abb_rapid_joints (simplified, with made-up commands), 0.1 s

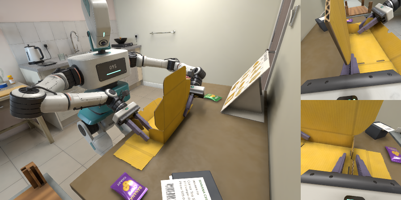R joints 97 43 -116 136 -160 79 105, 505 -133 23, 83 8 -55, 10 -100 0, 40. L joints 73 43 -72 79 -58 62 -62, 560 82 34, 7 -80 -59, -100 -9 0, 3. Torso joints 217. Camera 849 -502 451, -59 67 -45, 78 63 -7
T_ROB_R: MoveAbsJ [97.4,42.5,-116.1,135.7,-160.1,78.6,104.5], v10, fine, tool0;
T_ROB_R: g_MoveTo 39.8;
T_ROB_L: MoveAbsJ [72.7,42.8,-72.2,78.5,-57.9,62.3,-62.3], v10, fine, tool0;
T_ROB_L: g_MoveTo 2.5;
Set_torso [217.3];

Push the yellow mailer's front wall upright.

T_ROB_R: MoveAbsJ [98.0,42.3,-114.7,131.7,-156.5,74.7,102.1], v200, fine, tool0;
T_ROB_L: MoveAbsJ [72.3,42.7,-72.2,78.3,-57.8,62.3,-62.7], v30, fine, tool0;
T_ROB_L: g_MoveTo 0.0;
